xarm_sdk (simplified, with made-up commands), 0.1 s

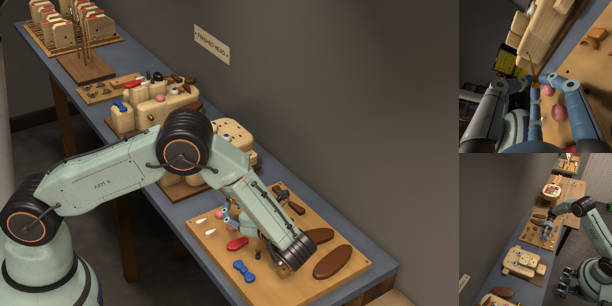R 428 -27 60, -13 97 -20, 2 -19 -98, 12, tips 0 -13 146, 13 7 146, -13 7 146. Base. Camera -16 -933 957, 35 73 -59, 91 -42 2
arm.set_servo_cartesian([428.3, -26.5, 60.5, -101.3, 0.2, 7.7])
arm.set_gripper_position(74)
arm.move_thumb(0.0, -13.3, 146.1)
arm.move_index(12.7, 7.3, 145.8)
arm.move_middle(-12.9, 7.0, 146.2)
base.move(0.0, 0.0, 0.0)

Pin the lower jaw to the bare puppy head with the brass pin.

arm.set_servo_cartesian([425.3, -14.9, 60.2, -99.8, 0.2, 8.2])
arm.set_gripper_position(1)
arm.move_thumb(0.0, -1.4, 140.3)
arm.move_index(-3.0, -0.1, 136.8)
arm.move_middle(3.2, -1.7, 136.5)
